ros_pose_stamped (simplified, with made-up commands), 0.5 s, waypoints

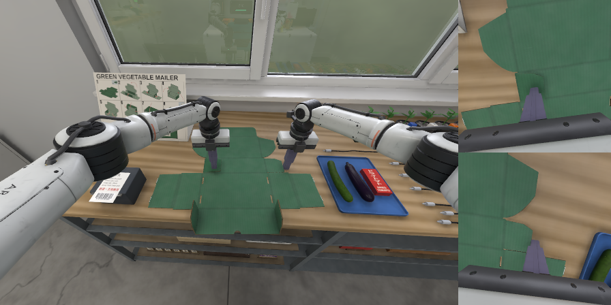R 600 -238 13, 0 2 -100, 1 -100 -2, 0. L 598 61 22, -1 -1 -100, 1 -100 1, 0. Base. Head 0 45. Camera 151 0 542, 71 0 -71, 0 -100 0
right_pose: {position: {x: 0.5999, y: -0.2377, z: 0.0125}, orientation: {x: -1.000, y: -0.003, z: -0.001, w: 0.008}}
right_gripper: {position: 0.0000}
left_pose: {position: {x: 0.5981, y: 0.0607, z: 0.0216}, orientation: {x: 1.000, y: 0.004, z: -0.003, w: 0.007}}
left_gripper: {position: 0.0000}
base: {forward: 0.0000, left: 0.0000, turn_left: 0.000}
head: {pan: -0.001, tilt: 0.787}

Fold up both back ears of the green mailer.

right_pose: {position: {x: 0.5998, y: -0.2302, z: 0.0324}, orientation: {x: -1.000, y: -0.003, z: -0.001, w: 0.009}}
left_pose: {position: {x: 0.5981, y: 0.0607, z: 0.0144}, orientation: {x: 1.000, y: 0.004, z: 0.001, w: 0.007}}
left_gripper: {position: 0.0001}
base: {forward: -0.0001, left: 0.0000, turn_left: 0.000}
head: {pan: 0.001, tilt: 0.787}
